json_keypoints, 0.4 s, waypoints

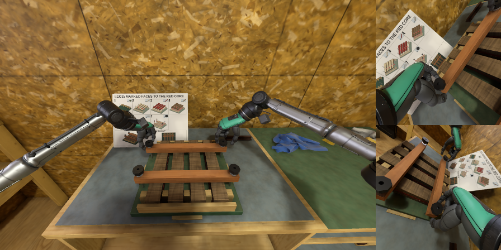R 576 -167 515, 0 0 -100, 15 99 0, 30, tips 15 16 124, 15 78 126, 6 43 74, -10 40 66, -22 39 60. L 565 174 515, 0 -1 -100, -92 40 0, 29, tips 15 -16 124, 15 -77 125, 6 -43 74, -10 -40 66, -21 -39 60. Base. Head 0 26. Camera 135 0 871, 85 0 -52, 0 -100 0
{"right": {"points": [575.8, -167.0, 634.8, 571.8, -191.0, 514.7, 579.4, -142.1, 514.9], "thumb": [15.1, 16.2, 124.3], "index": [15.0, 78.0, 125.5], "middle": [6.1, 43.4, 74.2], "ring": [-9.9, 40.1, 66.0], "little": [-21.6, 39.4, 59.8]}, "left": {"points": [565.3, 174.5, 634.9, 542.8, 183.5, 514.9, 587.6, 163.9, 515.0], "thumb": [15.1, -16.4, 124.4], "index": [15.0, -77.4, 125.1], "middle": [6.4, -43.3, 74.3], "ring": [-9.8, -40.2, 66.1], "little": [-21.2, -39.1, 59.7]}, "base": [0.0, 0.0, 0.000], "head": [0.000, 0.452]}

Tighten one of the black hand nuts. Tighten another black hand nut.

{"right": {"points": [577.2, -158.9, 634.0, 573.5, -180.2, 513.9, 580.6, -136.7, 514.1], "thumb": [15.1, 21.2, 124.3], "index": [14.9, 78.7, 125.2], "middle": [6.1, 43.3, 74.4], "ring": [-10.3, 40.2, 66.2], "little": [-21.4, 39.4, 59.9]}, "left": {"points": [572.1, 171.4, 634.8, 551.6, 179.7, 514.8, 592.3, 161.6, 514.9], "thumb": [15.2, -21.4, 124.4], "index": [15.0, -78.4, 125.1], "middle": [6.0, -43.4, 74.8], "ring": [-9.6, -40.3, 66.4], "little": [-20.9, -39.1, 60.4]}, "base": [0.0, -0.1, 0.000]}
